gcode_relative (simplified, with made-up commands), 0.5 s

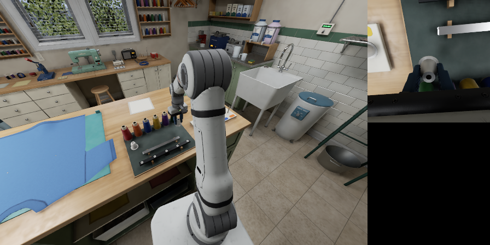R 559 -44 1000, 0 1 -100, -18 98 1, 30. Base. Camera 1 122 1531, 69 -25 -68, -34 -94 0

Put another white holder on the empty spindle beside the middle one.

G91 G1 X11.7 Y-119.7 Z19.3 A0.0 B0.0 C0.0 S26.4
